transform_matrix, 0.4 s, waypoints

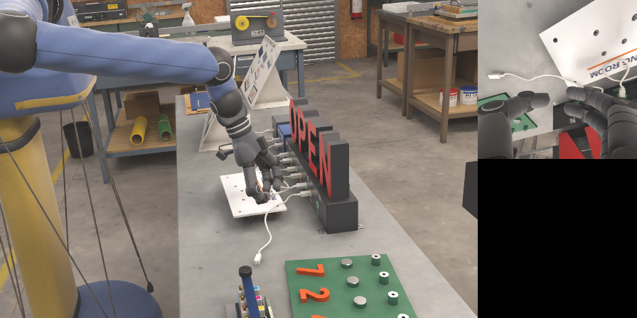R 672 -681 94, 33 -10 -94, 46 89 6, 24, tips 0 -24 158, 15 23 160, -15 23 160. Base. Camera 496 -1861 673, 8 93 -37, 99 -12 -8
matrix: -0.825 0.459 0.329 0.672 0.451 0.886 -0.105 -0.681 -0.340 0.062 -0.939 0.094; gripper: 0.024; thumb: 0.000 -0.024 0.158; index: 0.015 0.023 0.160; middle: -0.015 0.023 0.160
base: 0.000 0.000 0.000

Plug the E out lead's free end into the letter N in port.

matrix: -0.464 0.839 0.285 0.643 0.807 0.533 -0.255 -0.754 -0.366 0.112 -0.924 0.084; middle: -0.015 0.022 0.160
